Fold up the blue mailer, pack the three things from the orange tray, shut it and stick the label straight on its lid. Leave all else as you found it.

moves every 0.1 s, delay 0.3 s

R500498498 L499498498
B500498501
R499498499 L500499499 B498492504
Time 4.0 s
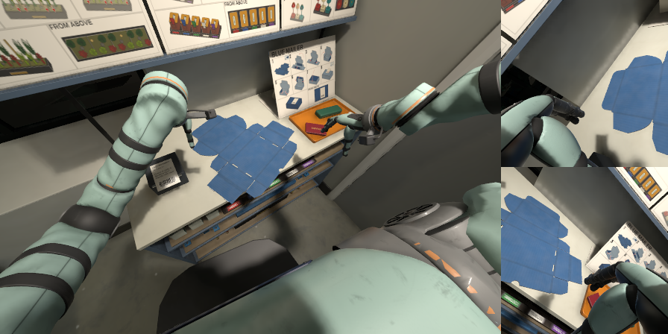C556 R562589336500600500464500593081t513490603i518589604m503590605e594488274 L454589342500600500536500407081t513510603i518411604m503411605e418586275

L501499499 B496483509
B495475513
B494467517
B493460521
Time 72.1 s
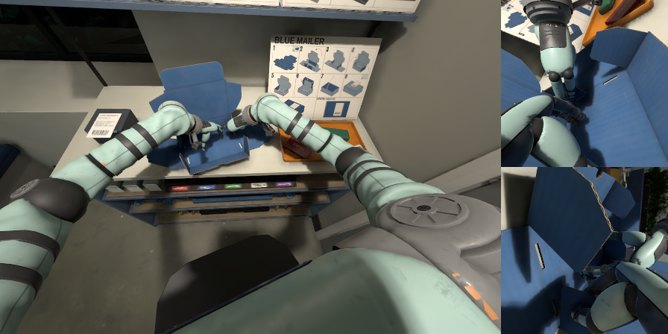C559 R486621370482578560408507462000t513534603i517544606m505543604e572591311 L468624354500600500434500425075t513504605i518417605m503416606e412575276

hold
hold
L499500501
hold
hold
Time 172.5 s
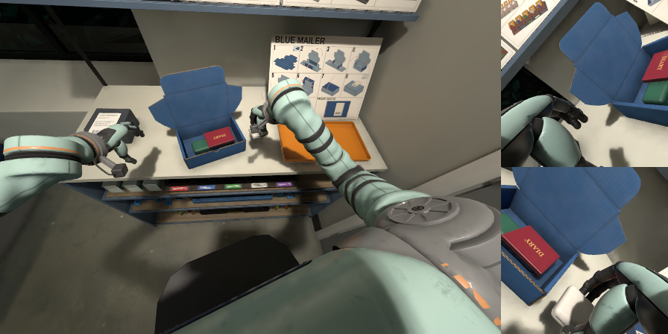C559 R505600347501600500462500593039t512513604i517564605m503564605e572600302 L424593322500597525497525403066t513500604i518422605m504421605e370565236

R442500497t502521496
R443502497501499501500
R445504498
R456506500501499501500
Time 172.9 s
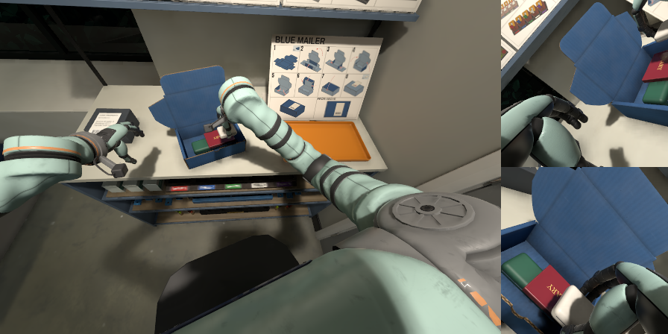C559 R479600347501600499462501592039t512513604i517564605m503564605e550598309 L424593322500597525497525403066t513500604i518422605m504421605e371565236

R469507501500498501500
R485505501
R497501500
hold
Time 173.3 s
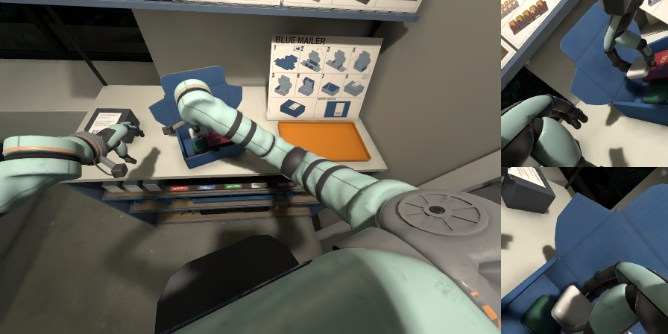C559 R458603347501600500461501592039t512513604i517564605m503564605e533592311 L424593322500597525497525403066t513500604i518422605m504421605e371565236

hold
hold
hold
hold
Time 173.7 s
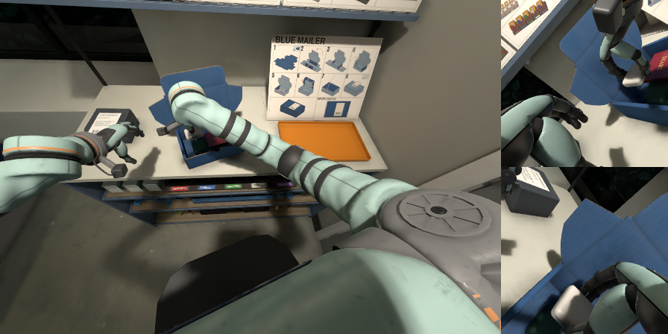C559 R455604347500600500460500592039t512513604i517564605m503564605e531591311 L424593322500597525497525403066t513500604i518422605m504421605e371565236

R502499500
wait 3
R502510499
R502521499
R501523499
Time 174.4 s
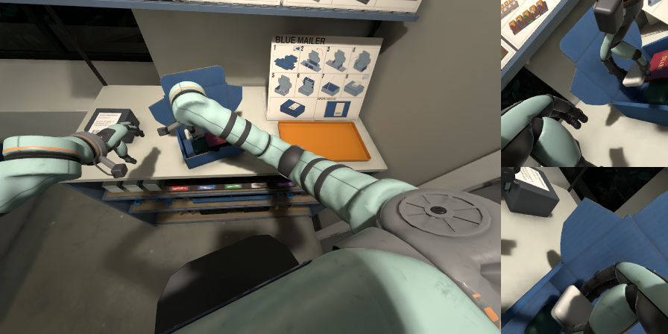C559 R455604347500600500460500591039t512513604i517564605m503564605e531591311 L424593322500597525497525403066t513500604i518422605m504421605e371565236

R501521500
R502517499
R501511499
R501504499
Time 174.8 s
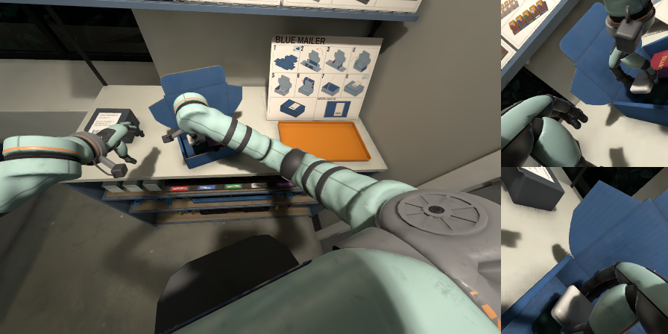C559 R455612347500600500460500592039t512513604i517564605m503564605e533594310 L424593322500597525497525403066t513500604i518422605m504421605e371565236

R501500499
hold
hold
Rt502517497i500490498m500494498
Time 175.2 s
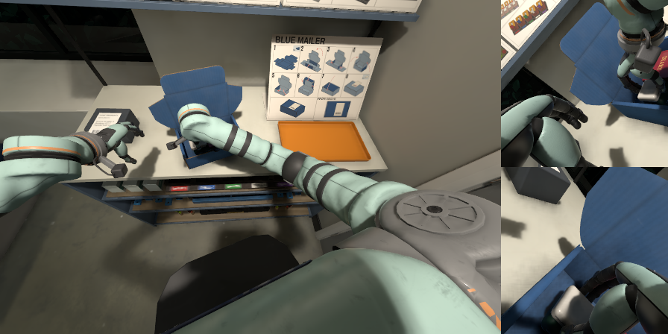C559 R455618347500600500460500592039t512513604i517564605m503564605e534595309 L424593322500597525497525403066t513500604i518422605m504421605e371565236

Rt501506500i500496500m500498500
Rt500499500i500501500m500501500
Rm500502500
Rt500499500i500502500m500502500
Rt500498500i500502500m500502500
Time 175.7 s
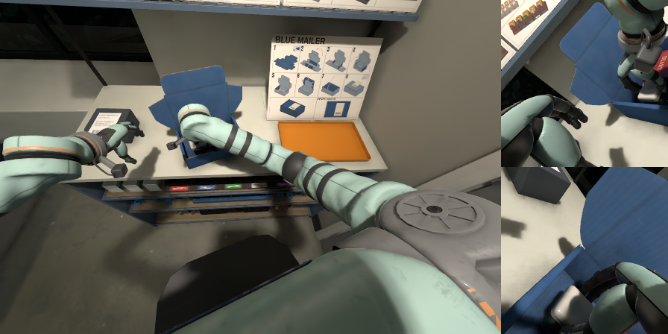C559 R455618347500600500460500591040t513511605i517564605m503564605e534595309 L424593322500597525497525403066t513500604i518422605m504421605e371565236

Rt500497500i500503500m500503500
hold
R501496499t500499500i500502500
R501484499t500501500e498494505
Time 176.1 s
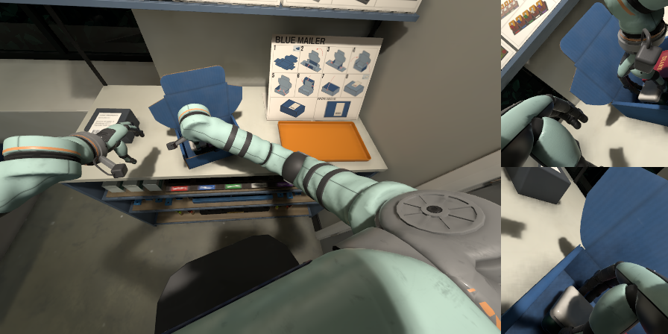C559 R455618347500600500460500591045t512509605i517566605m503567605e534595309 L424593322500597525497525403066t513500604i518422605m504421605e371565236

R501470499
R501465500
R501468499t500501500
R501480499
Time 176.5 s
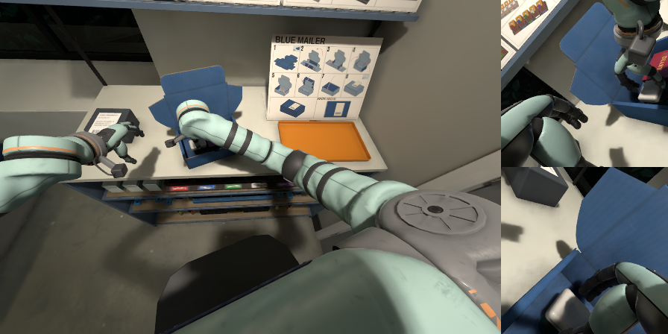C559 R455613347500600500460500591048t512508604i517569605m503569605e534594309 L424593322500597525497525403066t513500604i518422605m504421605e371565236

hold
hold
hold
R512494501507492500500t500495500i500506500m500506500
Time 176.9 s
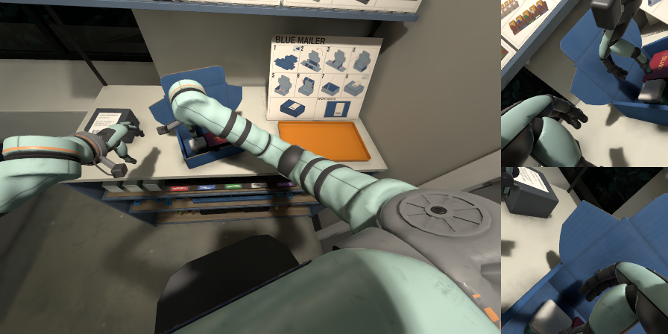C559 R455603347500600500460500591047t512509604i517569605m503569605e531591311 L424593322500597525497525403066t513500604i518422605m504421605e371565236

R522490501513483499500t500494500i500507500m500507500
R527489502516478498500
R528488504518476497500
R527487505518475497500
R526486505518474498500
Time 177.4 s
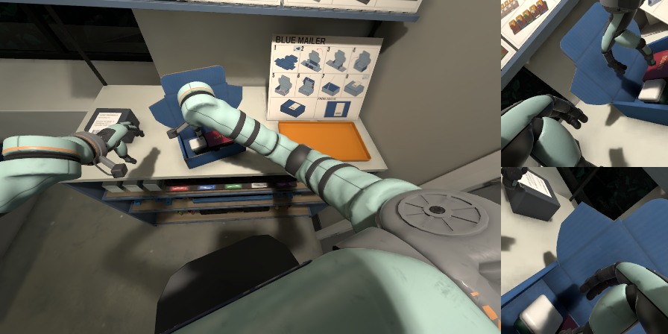C559 R460601348500600510449492585055t512506605i518573606m503573605e538592313 L424593322501597525497525403066t513500604i518422605m504421605e371565236

R525485506518474498500
R526486507519475498500
R526487508519475498500
R526487509518474497500
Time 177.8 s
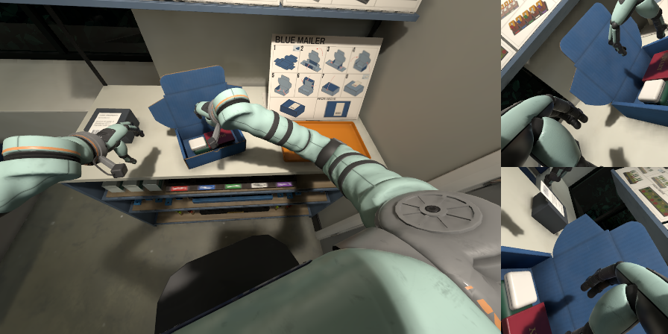C559 R471596351496593536421475555060t512503605i517576605m503576605e560588316 L424593322501597525497525403066t513500604i518422605m504421605e371565236

R528488510518474497500
R528489511518475498500
R526491510516478499500
R522493509513482499500
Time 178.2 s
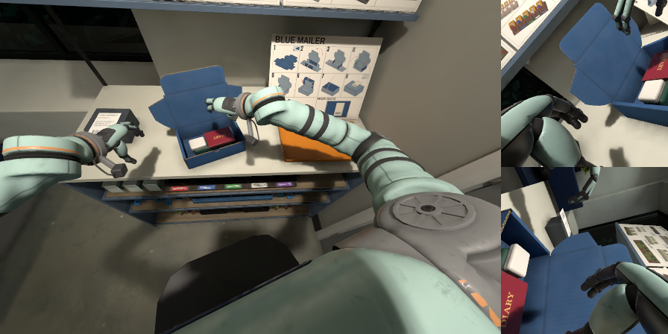C559 R481590355481580557406469513060t512503605i517576605m503576605e581579315 L424593322500597525497525403066t513500604i518422605m504421605e370565236

R514495506507490500500e513468499
Re503485501
hold
hold
